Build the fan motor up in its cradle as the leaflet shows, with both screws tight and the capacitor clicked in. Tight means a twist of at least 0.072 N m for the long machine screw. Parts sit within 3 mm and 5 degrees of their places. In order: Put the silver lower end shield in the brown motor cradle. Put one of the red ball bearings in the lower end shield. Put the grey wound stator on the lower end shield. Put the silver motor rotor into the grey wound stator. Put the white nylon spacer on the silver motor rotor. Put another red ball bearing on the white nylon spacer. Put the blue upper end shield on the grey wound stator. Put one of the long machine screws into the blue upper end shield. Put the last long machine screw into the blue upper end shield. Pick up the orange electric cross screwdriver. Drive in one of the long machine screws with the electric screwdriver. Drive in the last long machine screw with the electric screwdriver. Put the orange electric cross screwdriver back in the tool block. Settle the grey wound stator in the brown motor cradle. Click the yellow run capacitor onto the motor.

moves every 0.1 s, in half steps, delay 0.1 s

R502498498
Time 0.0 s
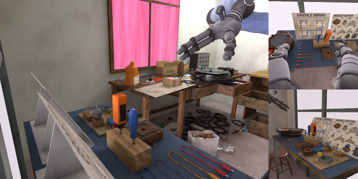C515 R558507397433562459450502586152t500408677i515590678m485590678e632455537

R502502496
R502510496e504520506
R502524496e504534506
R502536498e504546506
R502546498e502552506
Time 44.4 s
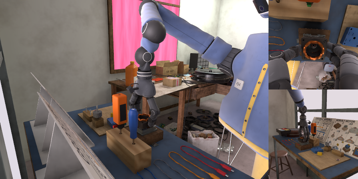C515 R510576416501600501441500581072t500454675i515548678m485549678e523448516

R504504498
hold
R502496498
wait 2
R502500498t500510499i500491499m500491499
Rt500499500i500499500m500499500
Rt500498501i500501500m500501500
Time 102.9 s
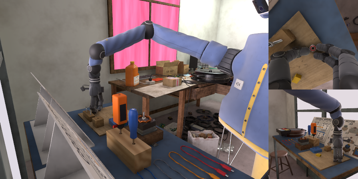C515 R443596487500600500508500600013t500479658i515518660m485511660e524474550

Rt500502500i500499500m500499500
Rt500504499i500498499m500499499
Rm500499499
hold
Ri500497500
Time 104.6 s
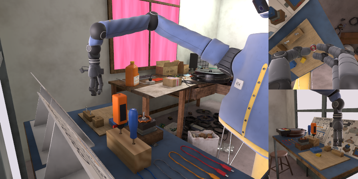C515 R445567485499600500508500600009t500481658i515518661m485508659e531459549

R569476429e513458477
R576488425e511462476
R576494425e503482484
R576496425e497494488
R576496425e495496484
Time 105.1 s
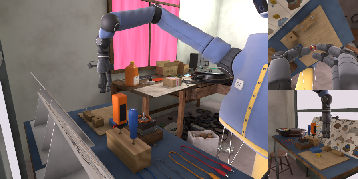C515 R461561469499600501508499600009t500481658i515518661m485508659e535449545

R576496423e493496480
R576498423e491496478
R574498423e487496475
R574500425e485498471
R576502425e486498467
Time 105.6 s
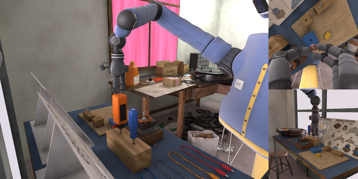C515 R482560446499600501508499600009t500481658i515518660m485508659e534446538

R576502423e486498463
R574502425e484498461
R576504425e482498457
R571504429e484498455
R561506439
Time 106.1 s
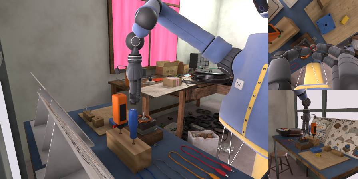C515 R502561426499600501508499600009t500481658i515518660m485508659e530443526

R548510452
R529516471
R513520489
R502512496
hold
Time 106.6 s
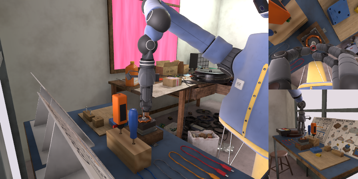C515 R512565416500600501508499600009t500481658i515518660m485508659e526444518

hold
hold
hold
R502502500
R504508500
R504510500
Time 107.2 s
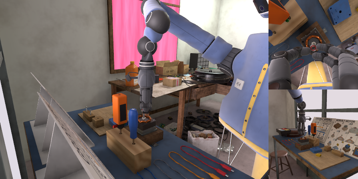C515 R512566416500600500508500600009t500481658i515518660m485508659e526445518

R502508500
R502508498
R502510498
R502514498
R502518498
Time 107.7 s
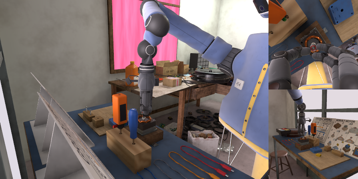C515 R512570416500600500508500600009t500481658i515518660m485508659e524447518

R502518498
R502516498
hold
hold
R504498498
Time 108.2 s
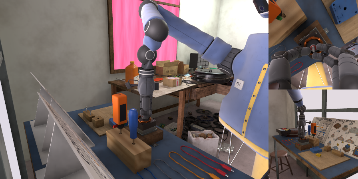C515 R512574416500600500508500600009t500481658i515518660m485508659e522450517

hold
hold
Rt500502500i500497499
Rt500501500i500499500
Rt500499500i500501500m500501500
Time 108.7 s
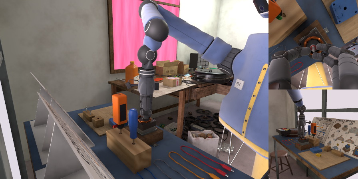C515 R512574416500600500508500600009t500481659i515518660m485508659e522450517

Rt500497500i500502500m500503500
Rt500496500i500504500m500504500
Rt500495500i500505500m500505500
Rt500494500i500508500m500514501
Rt500496500i500504500
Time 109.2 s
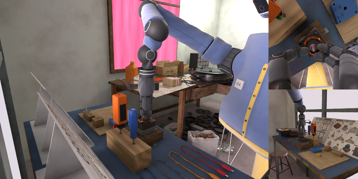C515 R512574416500600500508500600017t500477659i515521661m485512659e522450517

Rm500510501
hold
Rm500502500
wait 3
R502494498
R502476498e510486506
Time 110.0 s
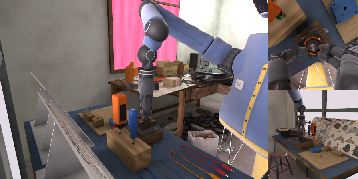C515 R512574416500600500508500600030t500473659i515526661m485525660e522450517

R502458500e518476509
R502456500e516480511
R502466498e512488507
R502482498e506494504
hold
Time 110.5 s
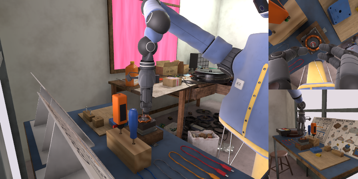C515 R512565416500600500508500600030t500473659i515526661m485525660e526445519

hold
hold
hold
R500474500500500502500t500492500i500508499m500508500
R494454506498496508500t500488505i500516510m500517510
R475452525493484524500t500482515i500522518m500523518
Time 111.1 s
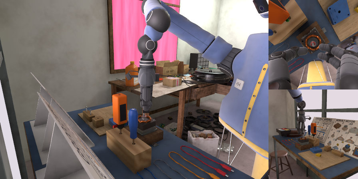C515 R512563417499600500508500600032t500472659i515527660m485526660e527443519

R456466548488472539500t500476517i500519514m500519514
R437474563490464544500t500482511e545502606
R425482571496458536500i500508502m500507502e539516604
R421496568508458508500t500496500e519526573
R419512566519460483500t500500499m500504501
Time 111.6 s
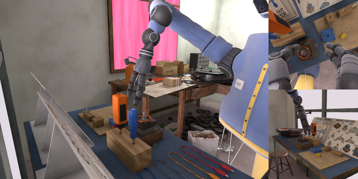C515 R500555428474596490484506599084t500444677i515551677m485551677e538441541

R425532557524464467500
R442546543522470463500
R465556526513482475500
R485562511507492488500
R498560506e475530487
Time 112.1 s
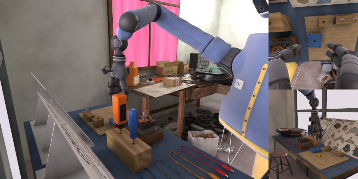C515 R481563444497600498452500588089t500444676i515555678m485555678e532448538

R502554500
R504542496
R502530498
R502514498
hold
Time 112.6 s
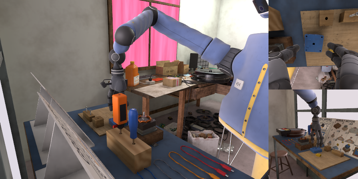C515 R480578445500600500451500587089t500444676i515555678m485555678e527455537

hold
hold
hold
R500514498
R500528500502500500500
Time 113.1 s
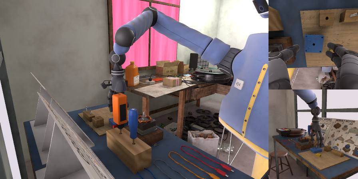C515 R480579445500600500451500587089t500444676i515555678m485555678e526455537

R500536500
R500534498
R502530498
R502520498
R502510498
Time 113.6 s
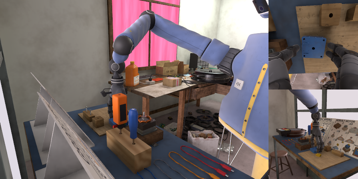C515 R480589445500600501451500587089t500444676i515555678m485555678e523460536

hold
hold
hold
Rt500506500i500495500m500495500
hold
Ri500495500m500495500
